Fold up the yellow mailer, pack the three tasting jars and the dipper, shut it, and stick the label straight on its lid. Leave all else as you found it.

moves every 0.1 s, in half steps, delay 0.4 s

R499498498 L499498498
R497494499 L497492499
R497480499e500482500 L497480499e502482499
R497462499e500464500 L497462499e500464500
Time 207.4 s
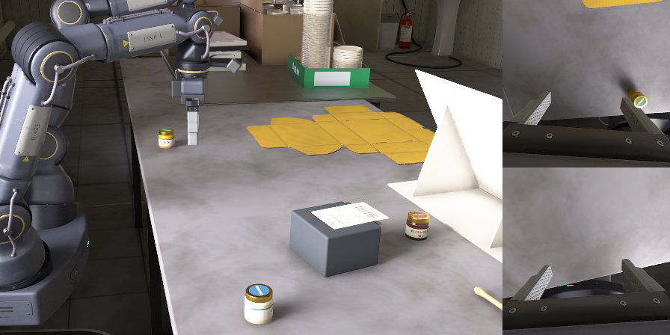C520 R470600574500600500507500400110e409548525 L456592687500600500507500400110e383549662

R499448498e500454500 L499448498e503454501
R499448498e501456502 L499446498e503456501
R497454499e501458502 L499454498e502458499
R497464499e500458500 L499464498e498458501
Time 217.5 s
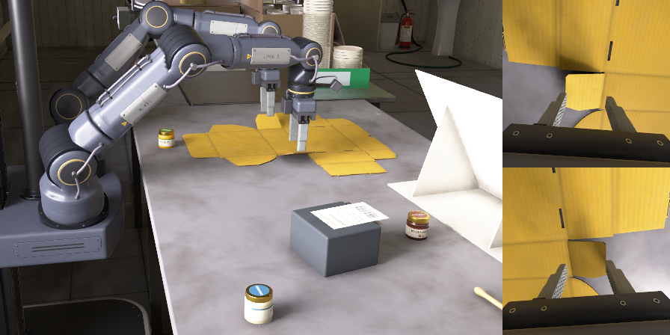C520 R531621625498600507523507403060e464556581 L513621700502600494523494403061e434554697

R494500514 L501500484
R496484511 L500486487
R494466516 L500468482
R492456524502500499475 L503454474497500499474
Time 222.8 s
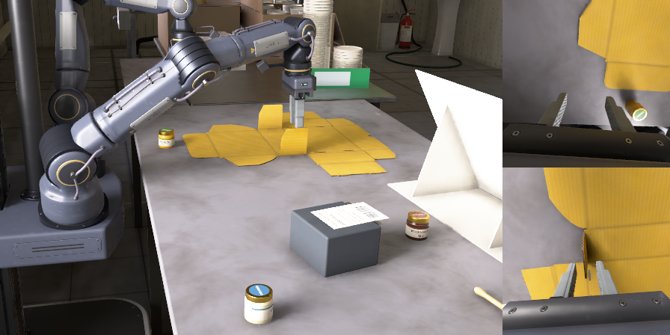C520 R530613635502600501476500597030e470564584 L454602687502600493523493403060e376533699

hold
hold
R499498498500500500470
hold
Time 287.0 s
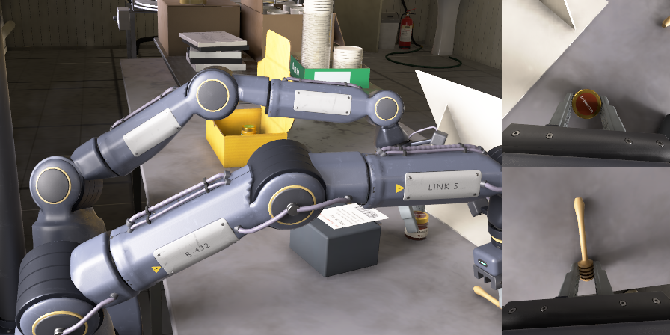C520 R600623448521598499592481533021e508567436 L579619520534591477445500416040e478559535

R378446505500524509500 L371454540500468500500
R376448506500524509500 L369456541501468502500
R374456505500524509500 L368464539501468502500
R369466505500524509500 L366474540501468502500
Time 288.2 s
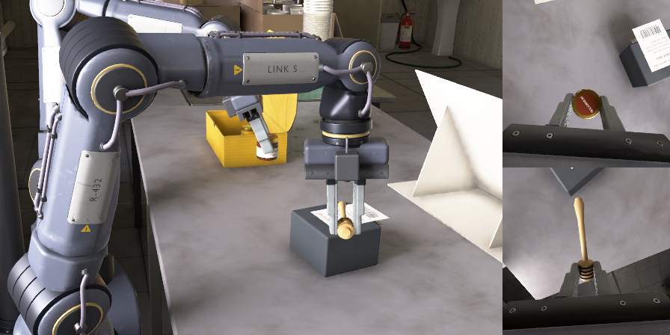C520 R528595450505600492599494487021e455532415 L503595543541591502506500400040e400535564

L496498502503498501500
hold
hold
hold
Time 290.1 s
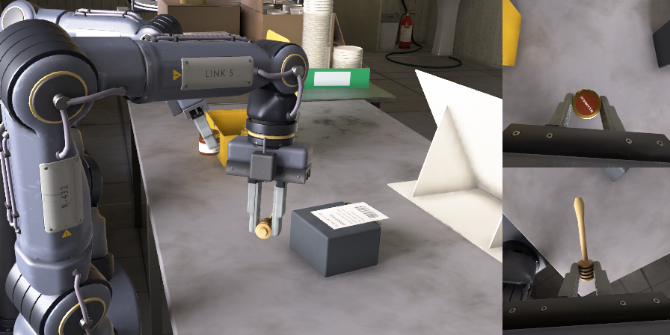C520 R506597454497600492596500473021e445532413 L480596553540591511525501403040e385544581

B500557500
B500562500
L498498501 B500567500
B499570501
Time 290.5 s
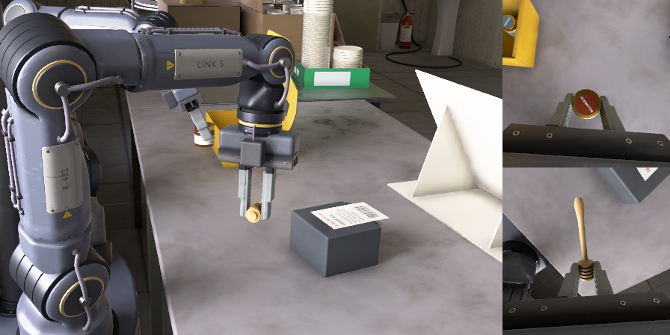C520 R502597468497600492596500473021e442532425 L476596567540591511525500403040e382544592

B499573501
B499572501
B499574500
B499575500
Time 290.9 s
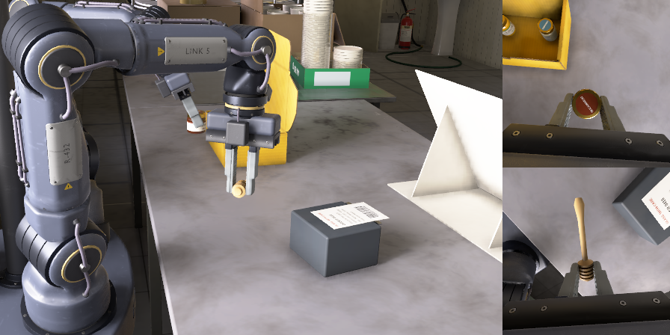C520 R495597495497600492596500474021e433532457 L469596595540591511525500403040e373544624

B499576501
B499574501
B500571501
B500567500
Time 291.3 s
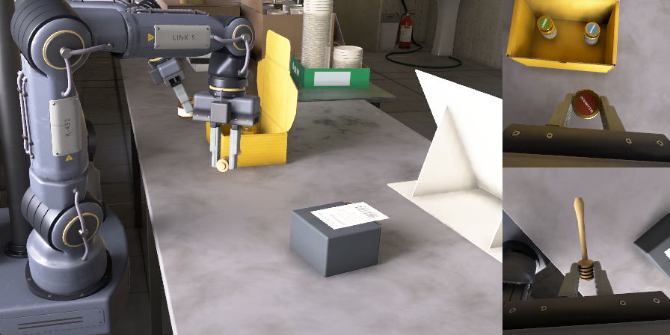C520 R487597525497600492596500474021e426532486 L461596624540591511525500403040e365544653

B499562500
B499558500
B499552501
B500547501
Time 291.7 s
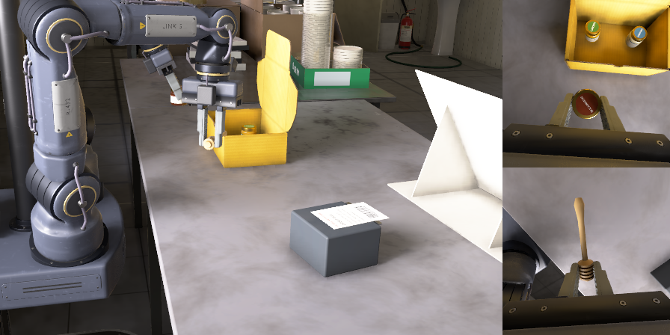C520 R479596555498600491597500474021e418532515 L453596654540591510525500403040e357545682

B500539500
B500532500
B500524500
B500516500
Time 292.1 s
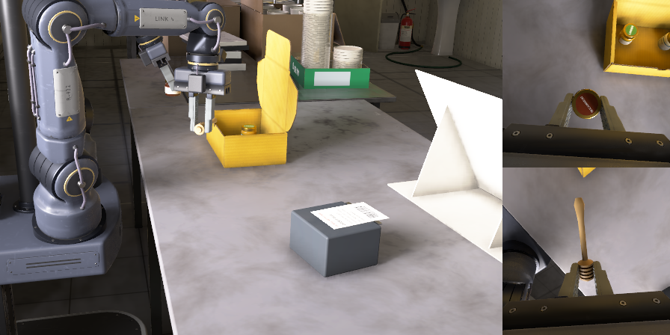C520 R473596578498600491597500474021e412532536 L447596676540591511525500403040e351545703

B500508500
hold
hold
hold
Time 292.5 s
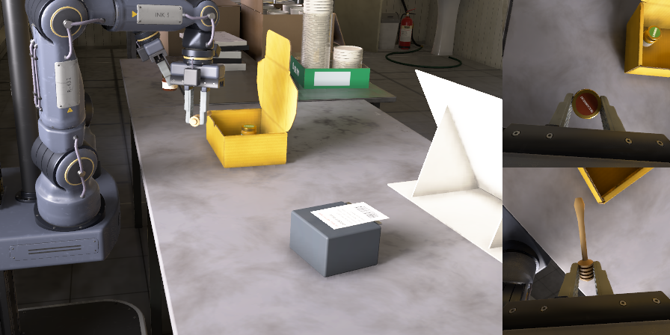C520 R470596590498600491597500474021e410532547 L444596688540591510525500403040e349544713

hold
R533492475500480500500 L538500468500504500500
R567490450500460500500 L580500435500508500500
R584500435500452500500 L602502417500510500500
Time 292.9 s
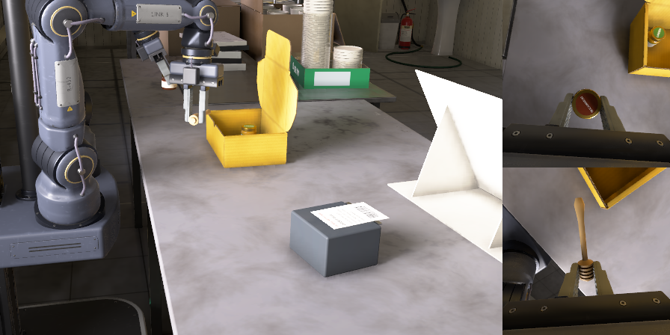C520 R470597590497600492597500474021e410532547 L443596689540591511525500403040e348544714

R584514435501452497500 L600502418500510500500
R579528442501454497500 L597502420499510498500
R571536446499456498500 L600502416499512498500
R543526466499472498500 L599502419499512498500
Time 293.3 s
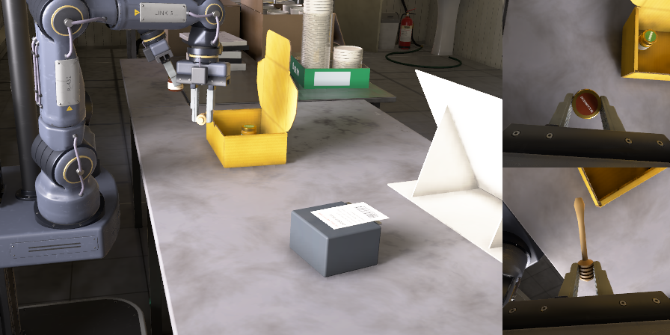C520 R478595584499600491600501492021e413532550 L454597681539591509522501402040e362535703

L600500418499512498500
L597500420499510498500
R496498502 L597506420499510498500
L590528428499510498500
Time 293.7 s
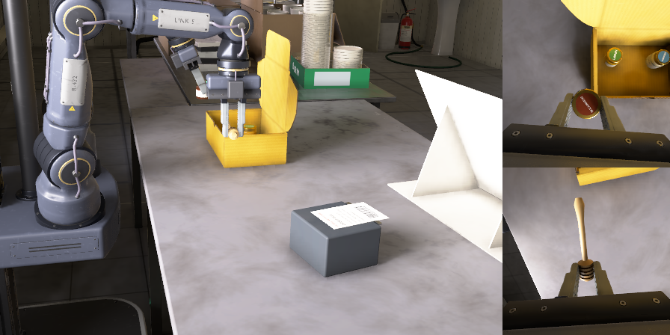C520 R494601572502600492597500523021e420533553 L475598665540591506515500401040e382529685

L574554438499508498500
L544586463
L517606485499502498500e541520469
L500590500e526514481
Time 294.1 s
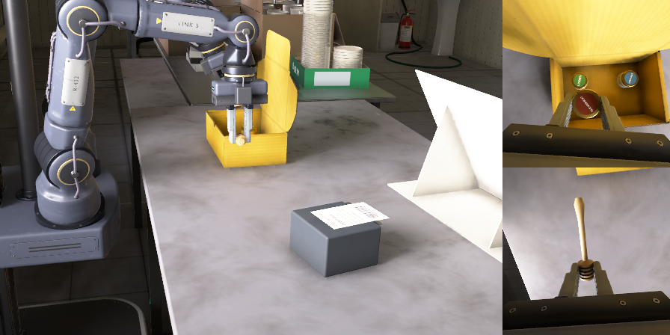C520 R495602572503600492597500525021e420533553 L495599648540591504508501400040e401532671

L496558502e517508490
L496530502e511506495
L496520502498500501510e509504496
L498506501500500500509
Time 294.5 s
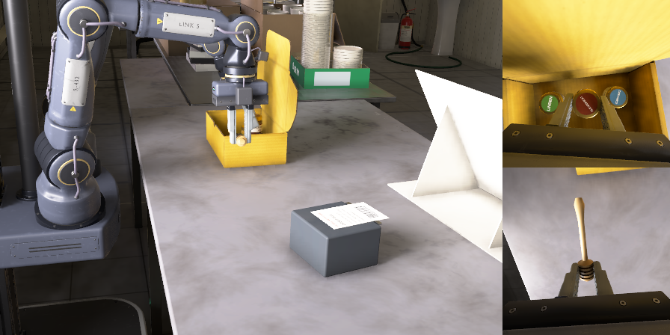C520 R495602572502600492597500525021e420533553 L504618642541591502505501400040e411536664

hold
L498502501
hold
hold
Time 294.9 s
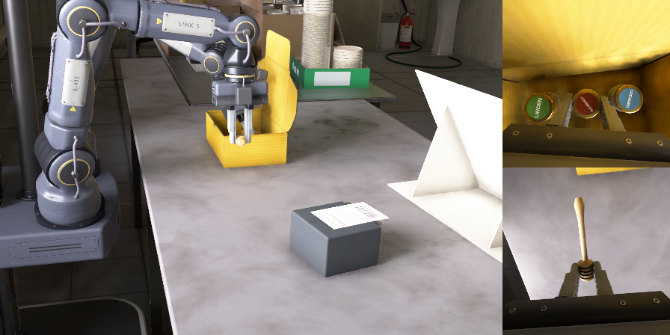C520 R495602572503600492597500525021e420532553 L504624642541591502505500400040e412537663

hold
hold
hold
hold
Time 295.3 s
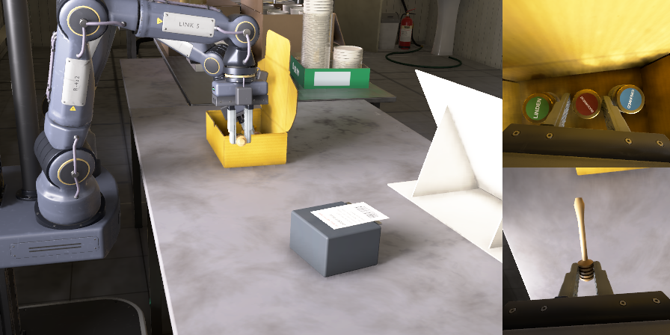C520 R495602572502600492597500525021e420532553 L504624642541591502505500400049e413537663

hold
R497498504
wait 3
L498464501
R496498511 L498432501
R492496557 L497412499
R488498608 L495416507500502500487
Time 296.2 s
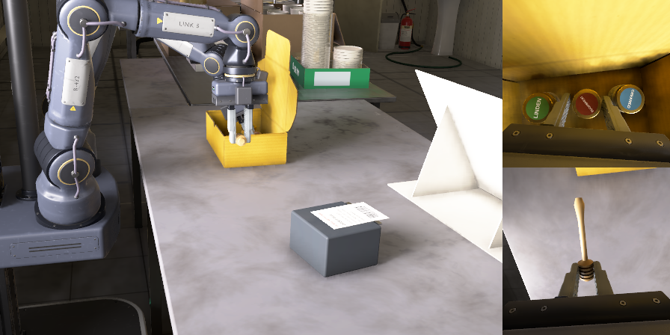C520 R495602572502600492597500525021e420532553 L504624642541591502505500400049e412537663

R486498636 L487418537497512499500
R483498644 L479418572496522497500
R484498641 L469434602496530495500
R486502640 L463448616495534494500
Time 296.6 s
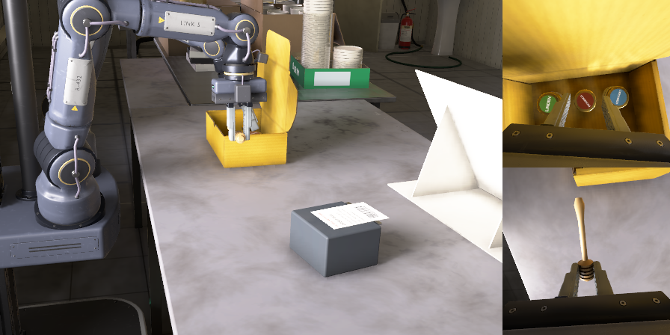C520 R494602579503600492597500525021e420532554 L504611641541591502505500400049e409535665

R487520633 L460456624495536494500
R485546616 L462456623497538493500
R490586571e528514558 L462458618497538493500
R495612531 L461456621495540494500
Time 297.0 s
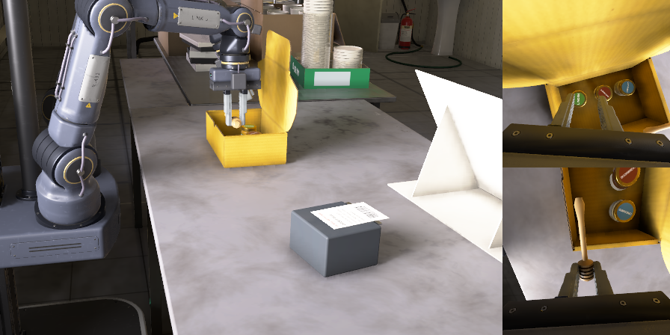C520 R491602612502600491597500525021e429533568 L498595660543590491485497401036e397532683

R499596503 L465458617494544492500
R500564496 L478458606493552490500
R499534498 L511468559492570488500
R499518498 L546480507490584485500
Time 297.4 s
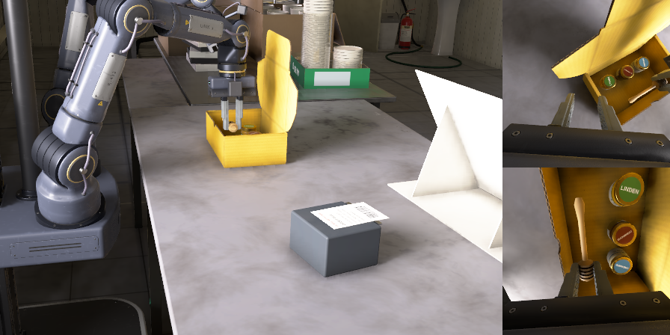C520 R489618629502600491597500525021e436536580 L490587686543587476459495409036e387532695

L567490468490586483500
R499500498500500500510 L570496451490578485500
R497498499 L552498455492560488500
L525502474
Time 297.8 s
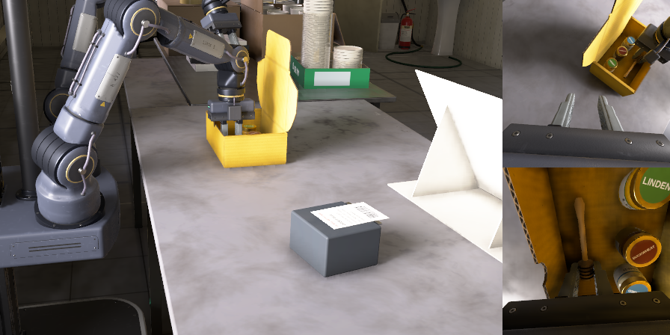C520 R489628629503600492597499525021e438537582 L492580699533581452421495438036e399537701

R496498497
L498498496500500500500
hold
hold
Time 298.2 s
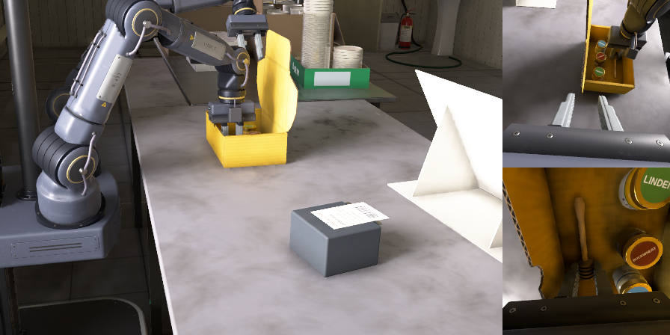C520 R490628629503600492597499525031e438537582 L502579693516576438403500475036e419549704

hold
hold
hold
hold
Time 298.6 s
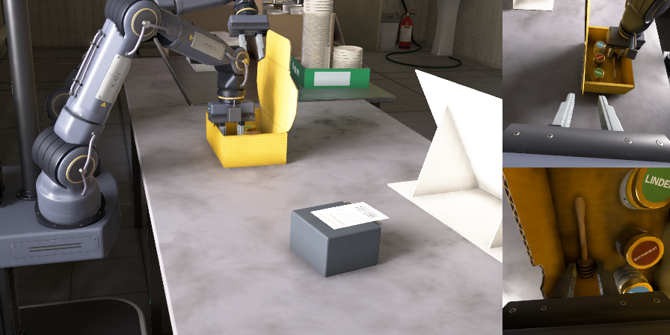C520 R489628629503600492597499525031e438537581 L502579692516576437403500475036e420549704

R500500496 L498498496
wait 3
R497458499
R497418499
R498394501
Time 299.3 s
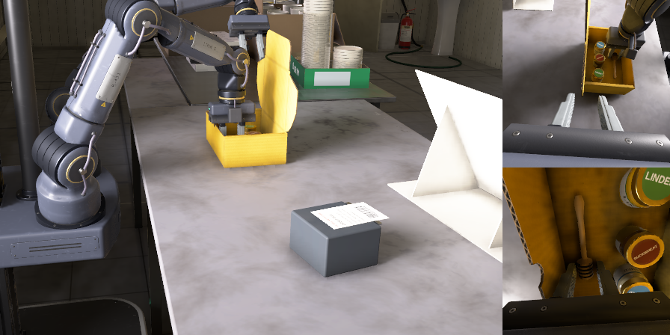C520 R489628628503600492597499525031e438537581 L502579692516576437403500475036e420549704

R501402493501498502505
R514406464505500502500
R529420431511500504500
R539442401513500505500
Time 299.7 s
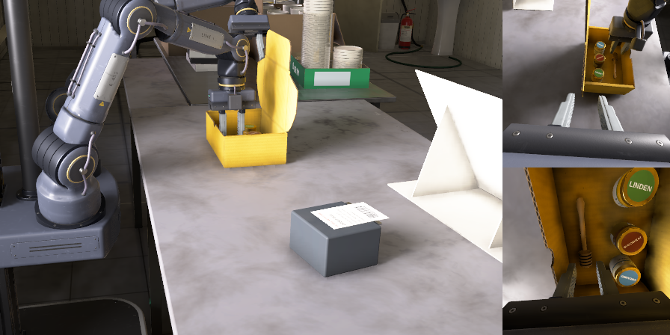C520 R489615628503600492597499525031e435535579 L502579692516576437403500475036e420549704

R546456384516500506500
R546466380518500505500
R551468384520500504500
R570470406525500506500
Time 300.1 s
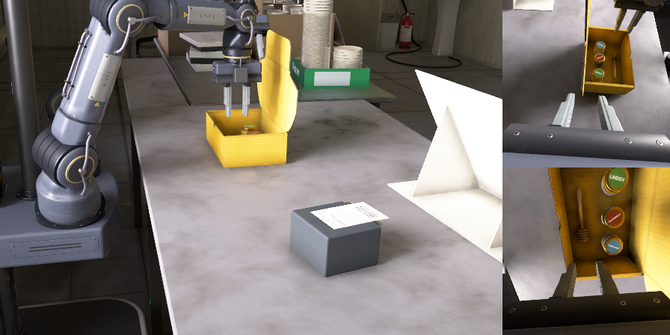C520 R493600619501600497597500525033e433534573 L502579692516576437403500475036e420549704

R589474437530500508500
R602484482533500509500
R604492523535500508500
R577498536525500506500
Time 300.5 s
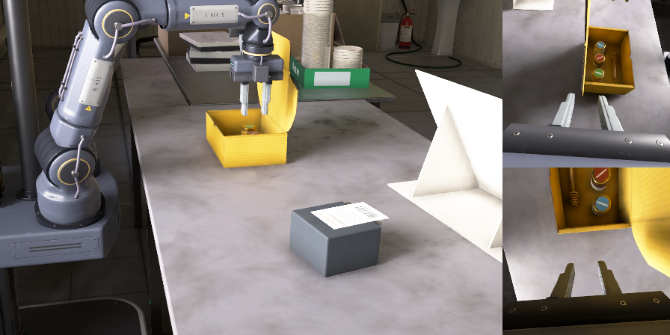C520 R506591593496599513597500525036e434536561 L502579692516576437403500475036e420549704

R535500521512500503500
hold
hold
R498500501
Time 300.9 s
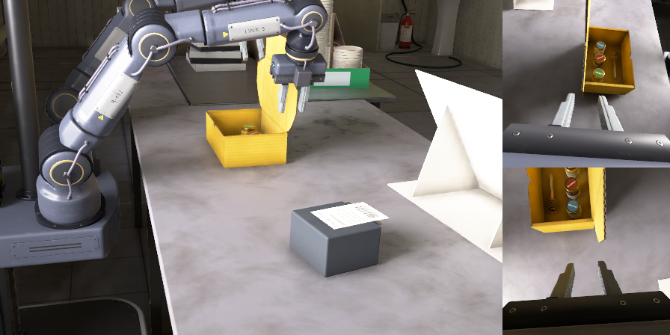C520 R525589593491594534597500526036e451545563 L502579692516576438403500475036e420549704

hold
R498500501
L498500501
R498500501
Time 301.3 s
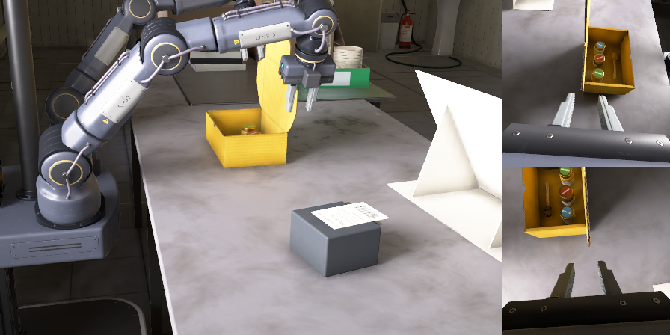C520 R527589594490593536597500525036e456550564 L502579692516576437403500475036e420549704

R498500501
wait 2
R493498523487500495500 L502518486503500501500
R490498545474500492500 L508536470504500500500
R487498560467500491500 L510546462504500500500
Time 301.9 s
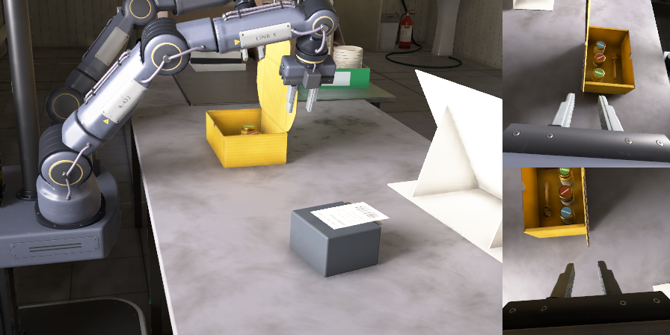C520 R528589595490593536597500525036e457550565 L502579692516576437403500475036e420549704

R488500553467500491500 L511544463504500500500
R491498533480500494500 L507528477
hold
hold
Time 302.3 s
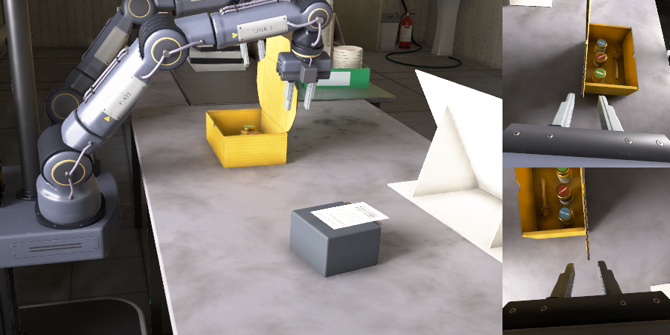C520 R526589602494597522597500525036e455548572 L504586687516578439403500475036e419548702

R499500498502500499464 L497498499500500500464
hold
R497498499500500500500
hold
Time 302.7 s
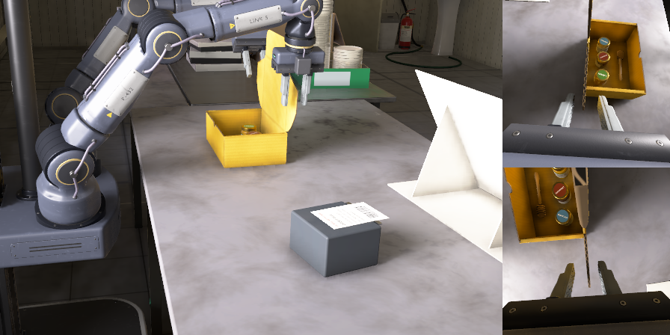C520 R525589606497599513597500525036e454547576 L505589684516579440403500475036e420548701

hold
hold
hold
L497498499
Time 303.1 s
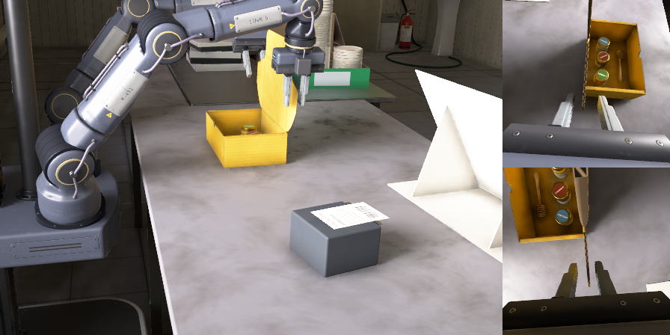C520 R525589606497599513597500525012e454547576 L505590684515579440403500475024e420548701

hold
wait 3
L497496499
hold
hold
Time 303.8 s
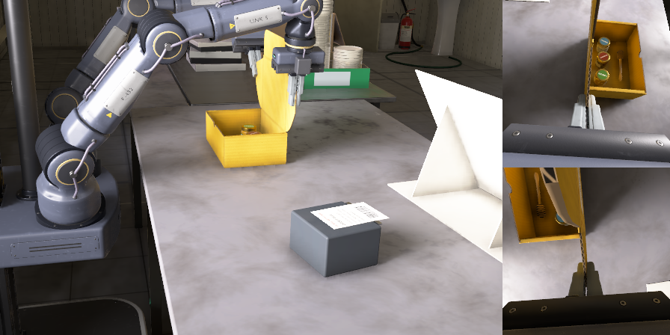C520 R525589606497599513597500525002e454547576 L505590684516579440403500475002e419548701

hold
R489498496500516500500 L491498495500484500500e477480489
R480498496500532500500 L483498493500466500500
R471498496500550500500e460470495 L473496486500450500500
R469498500500562500500 L472496483500440500500
R462500505500572500500 L469498477502430499500
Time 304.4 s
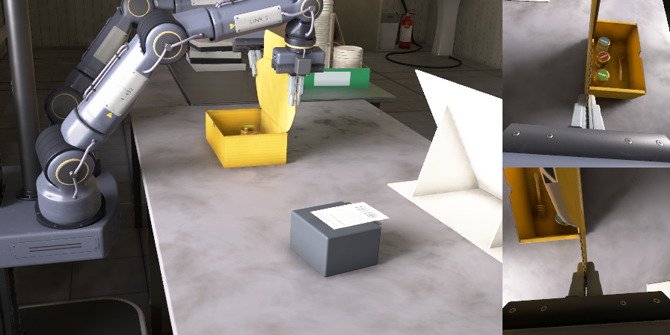C520 R525589606497599514598500522002e453546575 L505589684518579441404500471002e418546701

R461500508501574497500 L469500473501426497500
R460502513502574495500 L472502469502426495500
R461502516504572494500 L474504468501428493500
R468504517505562493500 L479504470500438491500
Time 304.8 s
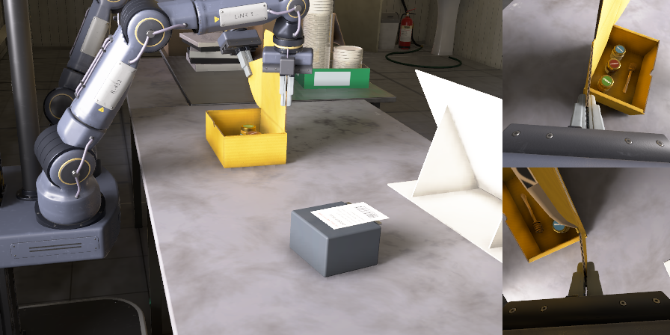C520 R519589606503599514598500480002e443539573 L499589682541578454425501434002e398535697

R473504518505554493500 L483504470500446491500
R475504517507550492500 L486504471499452489500
R477506516508548489500 L489506472498454487500
R477508516509546487500 L489508472497456484500
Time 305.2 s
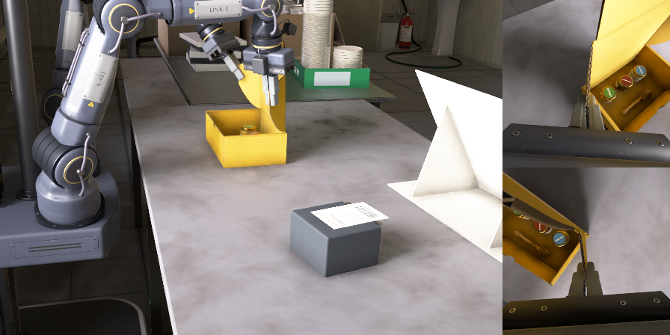C520 R512590609515598512576497435002e431534571 L494590676563576481467504406002e381531693

R478510515511542486500 L488510475498458481500e498492463
R477514513514540482500 L488514475498462477500
R476516510516536477500 L486516476500466473500
R476522505515524471500 L485520483502476468500
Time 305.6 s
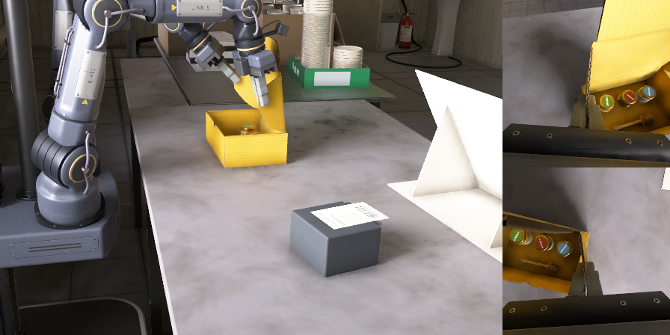C520 R507591612527596510549496413002e423531568 L492592671572569503501504400002e377530690

R478524500513512467500 L483524488505488464500
R480524496510504466500 L484524494508496465500
R484522494507498472500 L485522496508502471500
R490514498505496482500 L490514498507502481500
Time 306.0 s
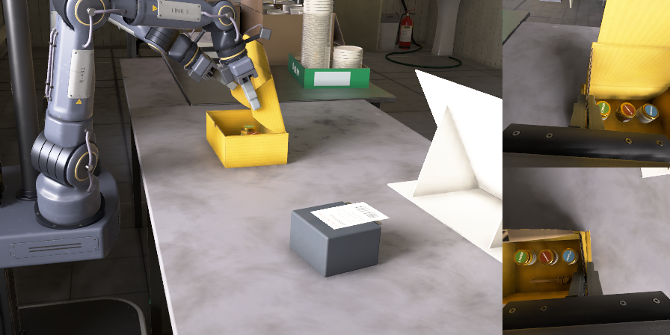C520 R503594614542590511527499404002e417530563 L489594666580556520524501403002e377529683

hold
R496500502500500500500
hold
hold
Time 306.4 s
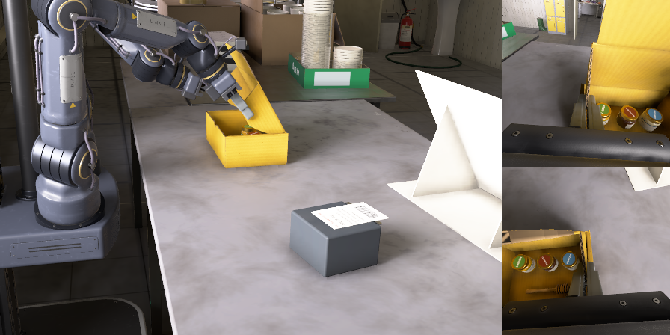C520 R500600613562577516526500403002e410531552 L486600665591534524525500403002e379528675

R498500501500500500522
hold
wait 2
R497498499
hold
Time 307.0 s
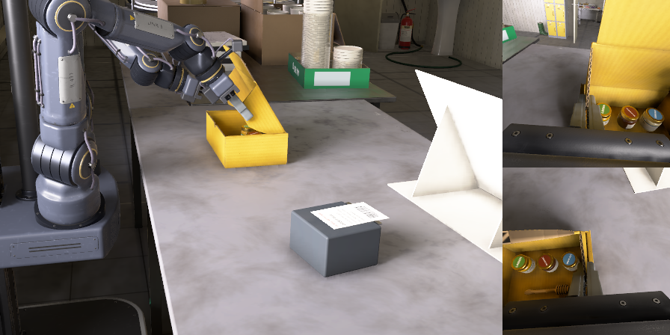C520 R500600614562576517525500403002e410531552 L486600665591534524526500403002e379528674

hold
R488486497
R475470494
R462452490
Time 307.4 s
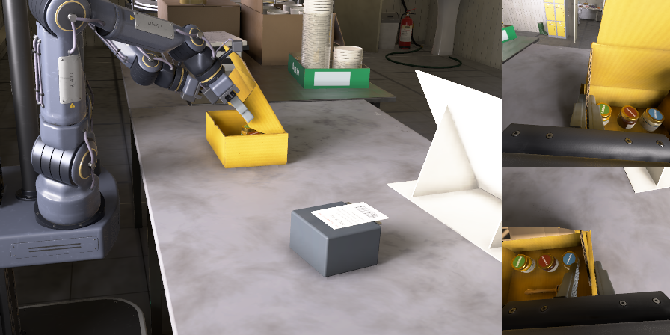C520 R500600614562577517525500403024e410531552 L486600665591534524525500403002e379528675

R458446487498500501540
R477452458490492516540
R506464424479482535540
R526468416473466542538
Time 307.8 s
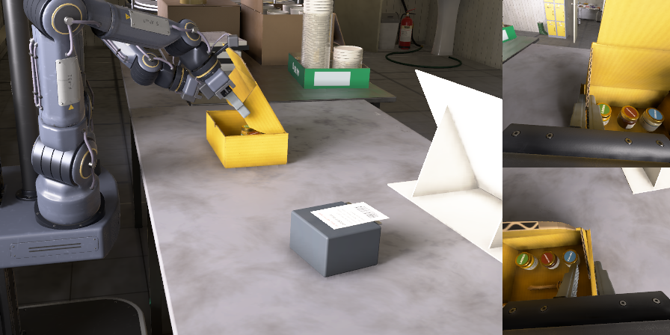C520 R495594612562576517525500403024e408532546 L486600665591534524525500403002e379528675

R533464435472450538500
R531458467472436525500 L497502499500500496500
R526454494476428514500 L497504499501500493500
R521452512479424508500e537492567 L496508500504500489500
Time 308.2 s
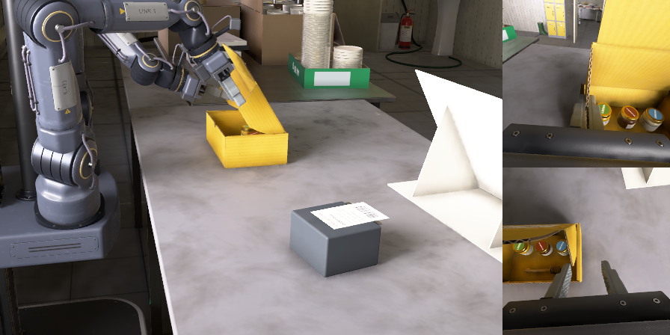C520 R495586600545589513538495408061e407533544 L486600665591534524526500403002e379528675

R520452519482422504500 L496510500505500487500
R517452530484422503500 L495510498503500488500
R512456539485424505500 L495508498502500490500
R503462565486428507500 L497504499501500493500
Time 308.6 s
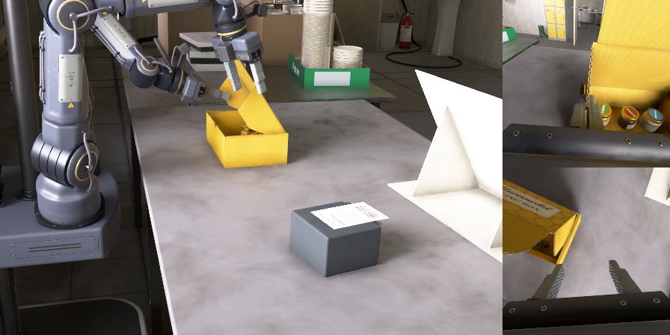C520 R501577596525596514577488438070e414530558 L486601665592530524525500403002e380528673

R490474589487436511500 L497502499
R477486609490448511500
R472496616491460513500
R469518602487472511500
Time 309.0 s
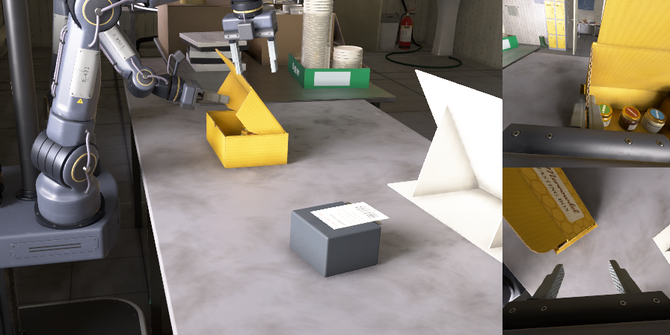C520 R504568605514598514599488488070e425531571 L485602665594523525526500403002e384528669

R468544582481478507500
R468550549484486503500
R472542516
R474540497499500498500e469484486
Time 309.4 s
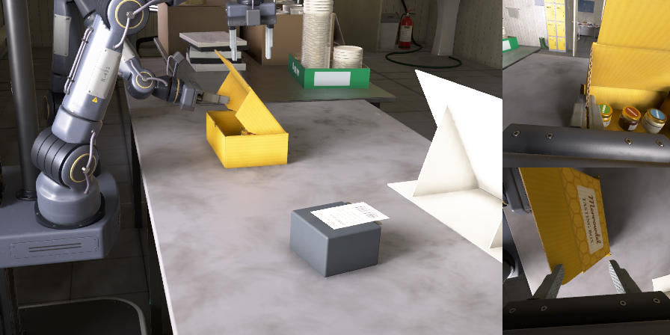C520 R499568627501600508598497519070e434536587 L485602665594522525526500403002e384528668

R475546494500502500491
R480548494499502507500
R487546495497502512486
R494538496502500495500
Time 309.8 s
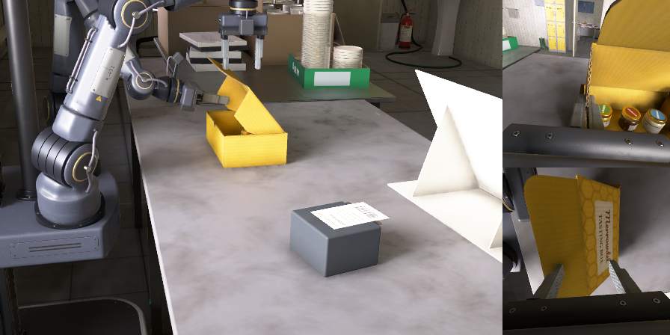C520 R493577633500600500597500526070e431535590 L485603665594522525526500403002e385528668

R499528498509500469485
R504514498512502456500
R504512498511502463500
R504508500507500477500
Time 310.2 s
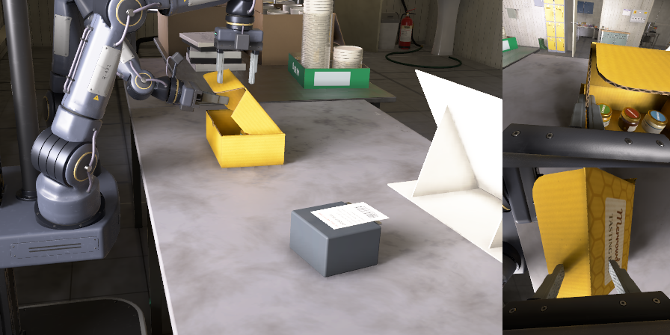C520 R491585633497600499597504526058e429534588 L485603665594522524525499403003e385528668

hold
hold
hold
L498498501502500499522
